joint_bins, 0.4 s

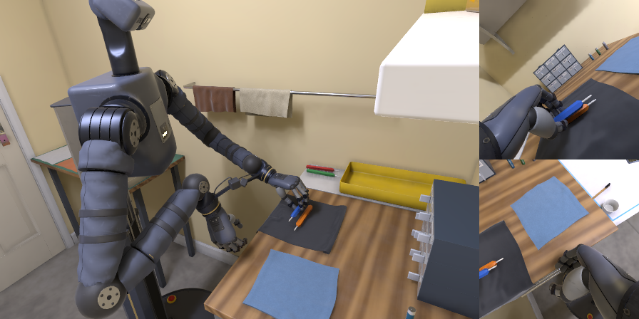R joints -7 38 -40 142 4 -95 151, 328 -138 190, 40 60 -70, 14 -79 -60, 30, tips 14 24 124, 21 69 125, 4 70 125, -13 70 122, -28 71 109. L joints 27 30 -63 102 -9 -30 49, 527 -11 178, 44 -30 -85, -67 53 -53, 13, tips 15 -31 124, 22 -60 126, 4 -59 125, -12 -58 122, -28 -55 109. Torso joints 829. Base. Camera 363 -815 768, -3 90 -44, 100 -1 -8

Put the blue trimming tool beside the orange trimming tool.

128 128 128 128 128 128 128 80 128 128 128 128 128 128 128 128 128 128 128 128 128 128 128 122 125 130 120 121 135 129 2 128 128 128 128 128 128 128 128 128 128 128 128 128 128 128 128 128 128 128
